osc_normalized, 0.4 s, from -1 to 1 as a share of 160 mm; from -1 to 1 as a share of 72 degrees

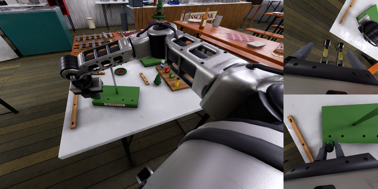R 526 -90 80, 30 -17 -94, -49 -87 0, 24. L 386 119 355, 0 0 -100, 0 -100 0, 110. Base. Head -38 45. Camera 104 -50 449, 56 -43 -71, -61 -79 0

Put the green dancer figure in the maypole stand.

[0.057, 0.028, -0.002, -0.002, 0.006, 0.024, 1.00, 0.000, 0.000, 0.000, 0.000, 0.000, 0.000, -1.00, 0.000, 0.000, 0.000, 0.000, 0.000]
